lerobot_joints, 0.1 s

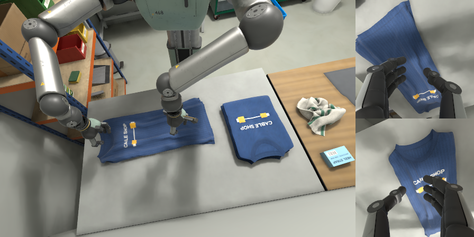R joints 91 41 -105 74 -77 4 -59, 605 -328 984, -1 -1 -100, -100 -4 1, 37, tips 0 -28 145, 23 27 147, 0 27 146, -23 26 146. L joints 101 11 -119 93 -63 10 -25, 522 40 987, 0 0 -100, 96 -28 0, 37, tips 0 28 145, 23 -27 147, 0 -27 147, -23 -26 146. Torso joints 852. Base. Camera 810 146 1709, -41 -14 -90, -12 99 -10
{"right_j1.pos": 90.7, "right_j2.pos": 41.0, "right_j3.pos": -105.0, "right_j4.pos": 74.2, "right_j5.pos": -76.6, "right_j6.pos": 4.1, "right_j7.pos": -58.6, "right_grip.pos": 29, "right_thumb_x.pos": 0.0, "right_thumb_y.pos": -28.2, "right_thumb_z.pos": 144.7, "right_index_x.pos": 23.0, "right_index_y.pos": 26.6, "right_index_z.pos": 146.6, "right_middle_x.pos": 0.0, "right_middle_y.pos": 26.6, "right_middle_z.pos": 146.5, "right_ring_x.pos": -23.0, "right_ring_y.pos": 26.4, "right_ring_z.pos": 146.5, "left_j1.pos": 101.4, "left_j2.pos": 11.2, "left_j3.pos": -119.1, "left_j4.pos": 92.8, "left_j5.pos": -62.6, "left_j6.pos": 9.7, "left_j7.pos": -25.0, "left_grip.pos": 29, "left_thumb_x.pos": 0.0, "left_thumb_y.pos": 27.9, "left_thumb_z.pos": 145.1, "left_index_x.pos": 23.0, "left_index_y.pos": -26.5, "left_index_z.pos": 146.7, "left_middle_x.pos": 0.0, "left_middle_y.pos": -26.5, "left_middle_z.pos": 146.6, "left_ring_x.pos": -23.0, "left_ring_y.pos": -26.2, "left_ring_z.pos": 146.5, "t1.pos": 851.8, "forward.pos": 0.0, "left.pos": 0.0, "turn_left.pos": 0.0}

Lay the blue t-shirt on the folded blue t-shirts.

{"right_j1.pos": 90.4, "right_j2.pos": 36.9, "right_j3.pos": -104.8, "right_j4.pos": 71.6, "right_j5.pos": -76.4, "right_j6.pos": 4.2, "right_j7.pos": -59.5, "right_grip.pos": 29, "right_thumb_x.pos": 0.0, "right_thumb_y.pos": -28.2, "right_thumb_z.pos": 144.7, "right_index_x.pos": 23.0, "right_index_y.pos": 25.9, "right_index_z.pos": 146.4, "right_middle_x.pos": 0.0, "right_middle_y.pos": 27.0, "right_middle_z.pos": 146.4, "right_ring_x.pos": -23.0, "right_ring_y.pos": 25.7, "right_ring_z.pos": 146.5, "left_j1.pos": 101.4, "left_j2.pos": 11.2, "left_j3.pos": -119.1, "left_j4.pos": 92.8, "left_j5.pos": -62.6, "left_j6.pos": 9.6, "left_j7.pos": -25.0, "left_grip.pos": 30, "left_thumb_x.pos": 0.0, "left_thumb_y.pos": 28.8, "left_thumb_z.pos": 145.3, "left_index_x.pos": 23.0, "left_index_y.pos": -26.7, "left_index_z.pos": 146.6, "left_middle_x.pos": 0.0, "left_middle_y.pos": -26.9, "left_middle_z.pos": 146.5, "left_ring_x.pos": -23.0, "left_ring_y.pos": -25.9, "left_ring_z.pos": 146.3, "t1.pos": 851.8, "forward.pos": 0.0, "left.pos": 0.0, "turn_left.pos": -2.1}
